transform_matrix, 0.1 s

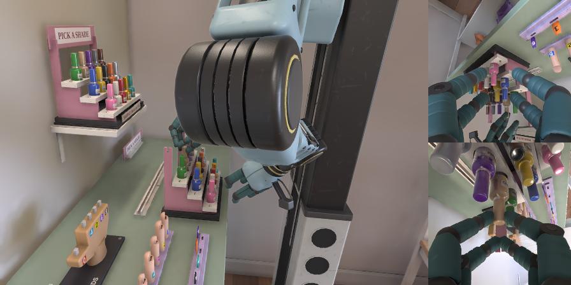R 257 -63 191, 28 51 -81, -88 48 0, 8, tips 18 -12 129, 19 12 130, -19 5 127, -19 -5 127. L 92 77 153, 41 -49 -77, 77 64 0, 29, tips 19 22 131, 19 -23 131, -19 -22 131, -19 22 131. Base. Camera 127 686 511, 5 -93 -37, -100 -8 6
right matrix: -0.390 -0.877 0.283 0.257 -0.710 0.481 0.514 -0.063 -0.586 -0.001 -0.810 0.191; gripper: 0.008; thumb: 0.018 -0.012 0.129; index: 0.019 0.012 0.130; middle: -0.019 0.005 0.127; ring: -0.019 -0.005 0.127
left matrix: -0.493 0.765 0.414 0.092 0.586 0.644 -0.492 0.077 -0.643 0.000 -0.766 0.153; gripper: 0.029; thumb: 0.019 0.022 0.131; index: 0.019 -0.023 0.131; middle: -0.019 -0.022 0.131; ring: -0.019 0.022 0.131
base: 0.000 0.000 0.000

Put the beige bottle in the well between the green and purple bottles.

right matrix: -0.383 -0.881 0.278 0.258 -0.713 0.473 0.517 -0.063 -0.587 0.000 -0.810 0.180; gripper: 0.000; thumb: 0.018 0.006 0.121; index: 0.019 -0.019 0.111; middle: -0.019 -0.018 0.113; ring: -0.019 0.017 0.113
left thumb: 0.019 0.023 0.131; index: 0.019 -0.024 0.131
